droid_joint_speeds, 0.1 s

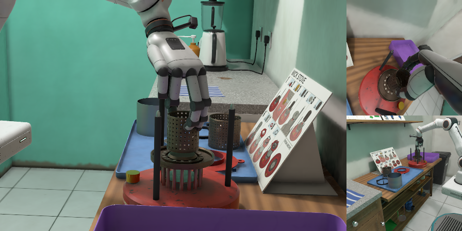R joints 17 29 73 -42 57 32, 752 -266 216, 0 0 -100, 63 -78 0, 65, tips 21 21 177, 34 108 178, 9 107 178, -14 61 79, -31 59 72. Torso joints 446. Camera 901 -1369 492, -15 96 -24, 99 16 3

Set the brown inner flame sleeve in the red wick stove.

[0.00, 0.04, -0.01, -0.01, -0.03, 0.03, 0.63, 0.000, 0.000, 0.000, 0.000, 0.000, 0.000, 0.000, 0.000, 0.000, 0.000, 0.000, 0.000, 0.000, 0.000, 0.000, 0.000]
